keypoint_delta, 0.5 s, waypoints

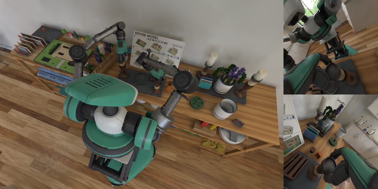R 93 850 606, 1 100 1, 96 0 -28, 52, tips 15 14 124, 23 81 125, 6 80 125, -10 43 56, -22 42 51. L -170 801 760, 3 100 0, 3 0 100, 53, tips 15 -10 125, 24 -79 126, 6 -78 126, -10 -43 56, -22 -42 51. Base. Camera 1815, -2 87 49, 100 2 0

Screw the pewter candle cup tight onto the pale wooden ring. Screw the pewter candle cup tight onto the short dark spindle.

R500499502515501496485501504t512528494i498485498m500488498r500500500l500500500 L499500503434500487558499514t500506500i500492500m501491499r500501502l500501501 B500500500
